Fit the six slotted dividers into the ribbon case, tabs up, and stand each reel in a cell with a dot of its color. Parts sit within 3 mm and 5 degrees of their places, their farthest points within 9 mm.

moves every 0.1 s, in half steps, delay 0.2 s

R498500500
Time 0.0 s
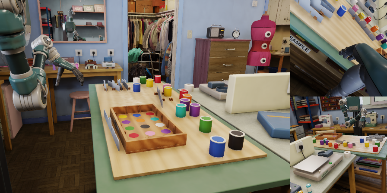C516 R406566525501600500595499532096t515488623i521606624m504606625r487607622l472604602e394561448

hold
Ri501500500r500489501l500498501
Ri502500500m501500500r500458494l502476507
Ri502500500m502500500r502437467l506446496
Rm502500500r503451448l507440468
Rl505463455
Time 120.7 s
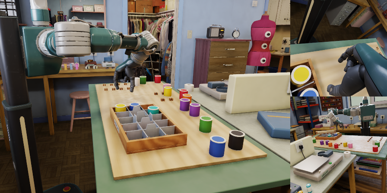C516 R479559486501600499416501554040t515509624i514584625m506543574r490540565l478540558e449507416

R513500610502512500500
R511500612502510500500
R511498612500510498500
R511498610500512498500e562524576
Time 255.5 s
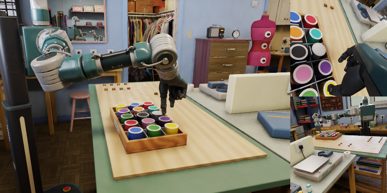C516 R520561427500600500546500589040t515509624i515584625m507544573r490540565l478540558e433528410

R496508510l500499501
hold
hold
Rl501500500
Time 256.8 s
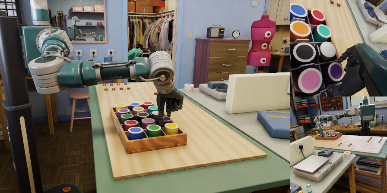C516 R519573431500600500543500590040t515509624i515584625m507544574r490540566l479539560e431531410

hold
R498500502t500505500i500495500
Rt500511500i500489500
Rt500503500i500495500
R498500502t500505500i501495500r500500499l500500499
Rt501512498i502488498m500500497r500500497l500500498
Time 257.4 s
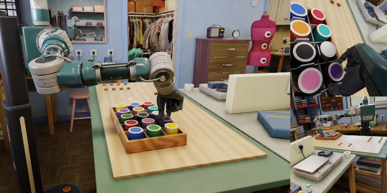C516 R519574431500600500543500590032t515514624i514579625m507544574r490540566l479539560e431531410

Rt502520496i503480496l500500497
Rt502519496i502482496m500500497r500500497
Rt502519496i502480495m500500497r500500497l501501497
R496496501t501519496m500500497r500500497
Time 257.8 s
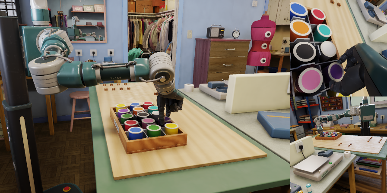C516 R519574431500600500543500590025t515519624i516574625m507544571r490540564l479539557e430531410

R494496499m500500497r500500497l501501498
R496498499i502481496m500500497r500500497l500500498
R498502502
Rm500500497r500501498l500500498
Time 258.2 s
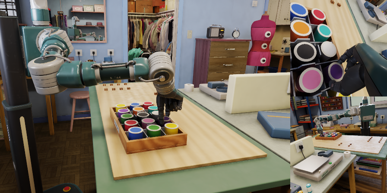C516 R518573431500600500543500590025t515519624i516574625m507544568r490540560l479540554e430531410

hold
hold
R499498504m500501498r499501499l500501499
hold
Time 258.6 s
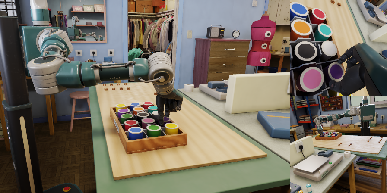C516 R518574431500600500543500590025t515519624i516574625m507544564r491541558l479540552e430531410

hold
R499500504t502519496r500501499l500501499
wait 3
R500498502t501510498i501490498
Rt499500500i500499500
Rt500499500i500501500
R498498502t500499500i500502500
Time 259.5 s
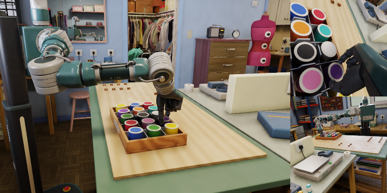C516 R518574431500600500543500590026t515519624i516574625m507545562r490542556l478542550e430531410

Rt500499500i500502500
Rt500498500i500502500
Rt500492500i500507500m500499504r500500503l500498503
R498488502i500507500m500498507r500499504l500499503
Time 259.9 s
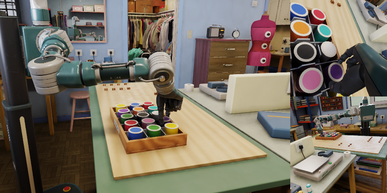C516 R518574431500600500543500590029t515517624i515577625m507545562r490542556l478542550e430531410

R497464504m500498508r500497505l501498506
R495444519500502500500m500500506r500499505l501499503e506496501
R486438548m500501505r500500504l500500502e500500500
R477450575500502500500r500501503l500500502
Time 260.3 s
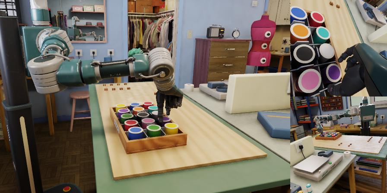C516 R518569431500600500544500590039t514509624i515584625m507543570r490540561l478540555e430530410

R472472591500504500500r500500502
R471492595r500500502
R473504587l500500502
R478510569502502502500
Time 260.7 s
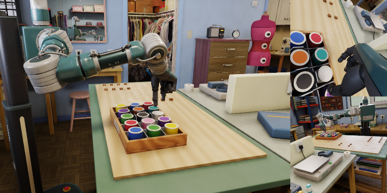C516 R514560447501600500546500589040t515509624i515584625m507544574r490541565l478539558e428530409

R484514546e500508502
R491512527500502500500
R496506511l501500500
R497502504
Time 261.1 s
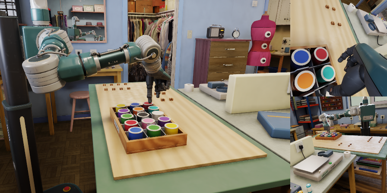C516 R510563459499600500547500588040t515509624i515584625m507544574r490541566l478539559e427530409

hold
hold
R500520500500496500500
R500538500500492500500
R500544500
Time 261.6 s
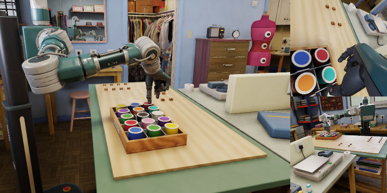C516 R510563460500600500547500588040t515509624i515584625m507544574r490541566l479539559e427530409

R498536502
R498524502
R498512502
hold
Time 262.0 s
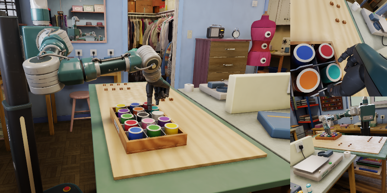C516 R510571460500600500544500590040t515509624i515584625m507544574r490541566l479539559e427531409

hold
hold
R498500502t500506500i499494500
R498502502t500512500i499489500
R500502502500498500500t500512500i500489500
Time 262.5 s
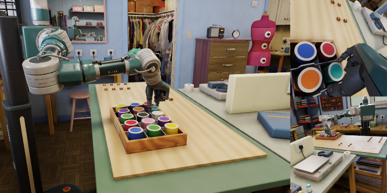C516 R510573460500600500544500590040t515509624i515584625m507544574r490541566l479539559e426531409

Rt501504500i501496500
Rt501509498i502490498m500500498r500500498l500500498
Rt501517497i502483496m500500497r500500497
Rt501519496i502482496m500500497l500500497
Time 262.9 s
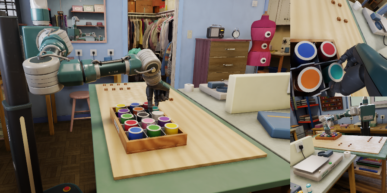C516 R510574460500600500543500590027t515517624i515575625m507544574r490541566l479539559e427531409

Rt502521496i502481496m500500497r500500497
R496496501m500500497r500500497l501501498
R494496501i502480496m500500497r500500497l501501498
Rm500500497r500500497l500501498
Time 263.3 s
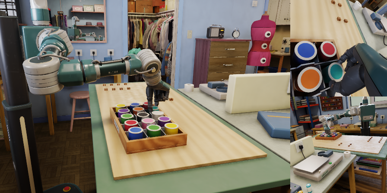C516 R510574460500600500543500590025t515519624i515574625m507544570r490541562l479540556e427531409

R498502502
Ri502480495m500500497r500501497l500500498
hold
R498500502m500500497l500501498
